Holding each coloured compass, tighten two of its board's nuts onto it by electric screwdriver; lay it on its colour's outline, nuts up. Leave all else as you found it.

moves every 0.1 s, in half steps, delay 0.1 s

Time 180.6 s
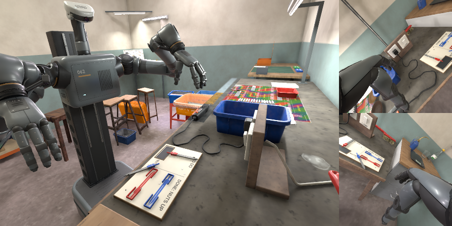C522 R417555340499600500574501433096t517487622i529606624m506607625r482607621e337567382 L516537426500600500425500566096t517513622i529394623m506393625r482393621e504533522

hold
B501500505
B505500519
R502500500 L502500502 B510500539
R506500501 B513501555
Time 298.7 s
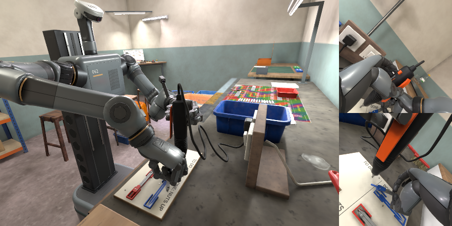C522 R494581337497600500596503473000t517532608i524551610m506545563r486543557e385512356 L505546359470503405405500530041t516482624i526425625m506425625r487461559e475571494

hold
hold
L500498500
hold
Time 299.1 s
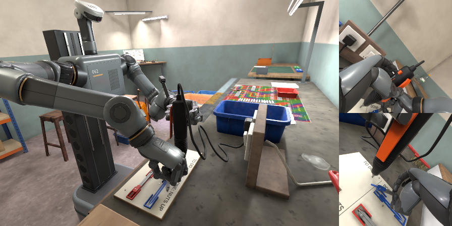C522 R494581337497600500596503473000t517532608i524551610m506545563r486543557e385512356 L505546359470503405405500530041t516482624i526425625m506425625r487461559e475571494

L500500500
L500502500
L500502502
L498502502
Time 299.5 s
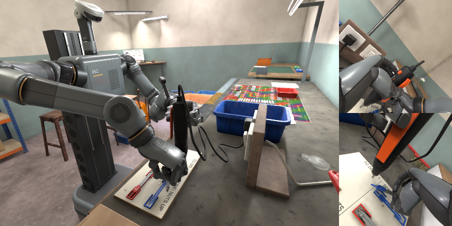C522 R494581337497600500596503473000t517532608i524551610m506545563r486543557e385512356 L505547359470503405405501530041t516482624i526425625m506425625r487461559e474571494

L498502502
L500496502
hold
L500498500
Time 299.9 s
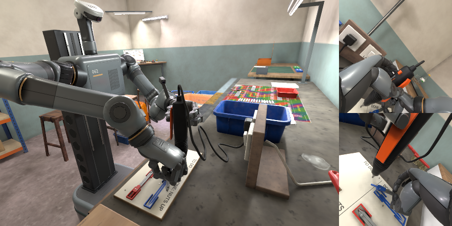C522 R494581337498600500596503473000t517532608i524551610m506545563r486543557e385512356 L505547359470503405405501530041t516482624i526425625m506425625r487461559e474571494

hold
hold
hold
hold
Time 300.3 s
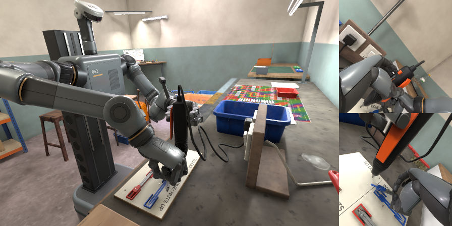C522 R494581337497600500596503473000t517532608i524551610m506545563r486543557e385512356 L505547359470503405405501530041t516482624i526425625m506425625r487461559e474571494

L498496500
L498490500
L498484502
L500482502
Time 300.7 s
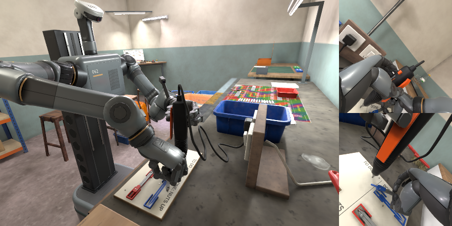C522 R494582337497600500596503473000t517532608i524551610m506545563r486543557e385512356 L505545359470503405405500530041t516482624i526425625m506425625r487461559e475571494

L500484502
hold
hold
hold
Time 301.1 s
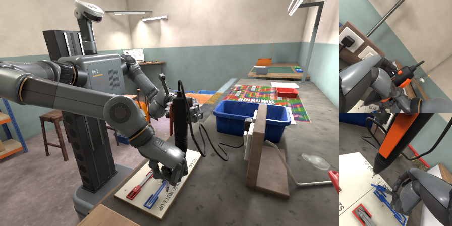C522 R494581337497600500596503473000t517532608i524551610m506545563r486543557e385512356 L505544359470503405405501530041t516482624i526425625m506425625r487461559e475570494

hold
hold
hold
hold
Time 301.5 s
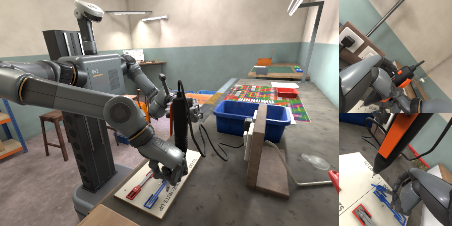C522 R494581337497600500596503473000t517532608i524551610m506545563r486543557e385512356 L505544359470503405405501530041t516482624i526425625m506425625r487461559e475570494

hold
hold
hold
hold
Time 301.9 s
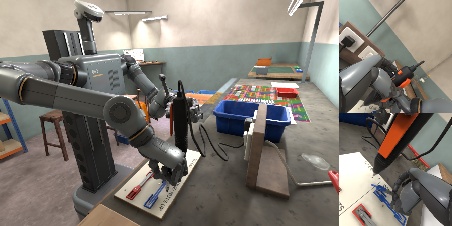C522 R494581337497600500596503473000t517532608i524551610m506545563r486543557e385512356 L505544359470503405405500530041t516482624i526425625m506425625r487461559e475570494

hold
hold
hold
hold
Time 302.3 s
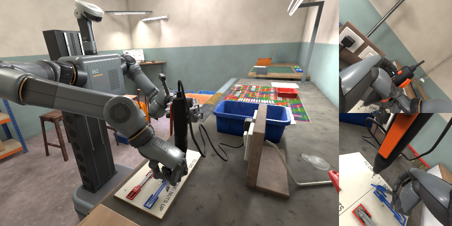C522 R494581337497600500596503473000t517532608i524551610m506545563r486543557e385512356 L505544359470503405405500530041t516482624i526425625m506425625r487461559e475570494

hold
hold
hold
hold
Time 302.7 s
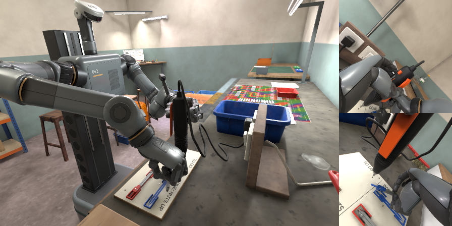C522 R494581337497600500596503473000t517532608i524551610m506545563r486543557e385512356 L505544359470503405405500530041t516482624i526425625m506425625r487461559e475570494

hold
L498500502
Ri499491493 L498504502
L498506502
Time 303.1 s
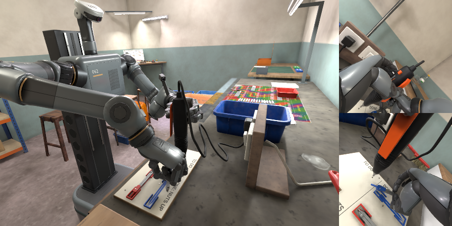C522 R494581337497600500596503473000t517532608i524551610m506545563r486543557e385512356 L505544359470503405405500530041t516482624i526425625m506425625r487461559e475570494

L498504500
hold
hold
hold
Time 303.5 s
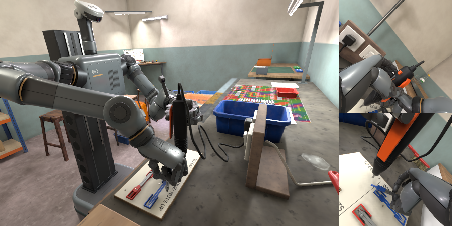C522 R494581337497600500596503473000t517532609i524551609m506545563r486543557e385512356 L505545359470503405405501530041t516482624i526425625m506425625r487461559e474571494

hold
hold
hold
Rt503510495i500493496
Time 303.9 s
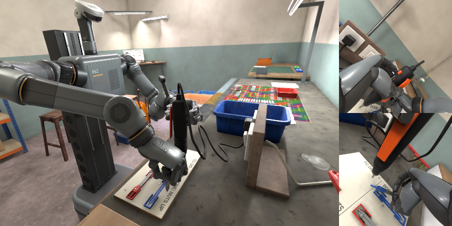C522 R494581337497600500596503473000t517531609i524550608m506545563r486543557e385512356 L504545359470503405405500530041t516482624i526425625m506425625r487461559e474571494

hold
hold
hold
hold
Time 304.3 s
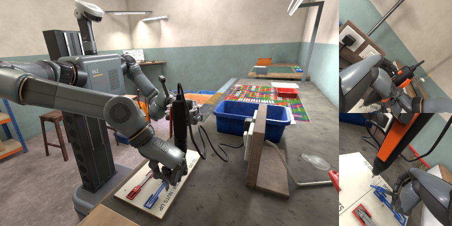C522 R494581337497600500596503473000t517531609i524549607m506545563r486543557e385512356 L504545359470503405405500530041t516482624i526425625m506425625r487461559e474571494

hold
L500498502
Ri500495498
hold
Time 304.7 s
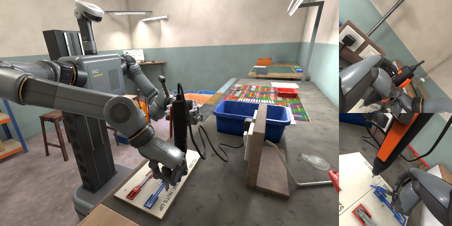C522 R494581337497600500596503473000t517531609i524549608m506545563r486543557e385512356 L505546359470503405405501530041t516482624i526425625m506425625r487461559e474571494

L500498502
hold
hold
hold
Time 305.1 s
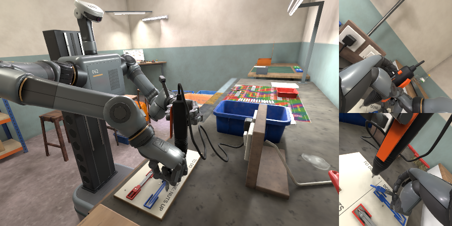C522 R494581337497600500596503473000t517531609i524550608m506545563r486543557e385512356 L505546359470503405405501530041t516482624i526425625m506425625r487461559e474571494

hold
hold
hold
hold
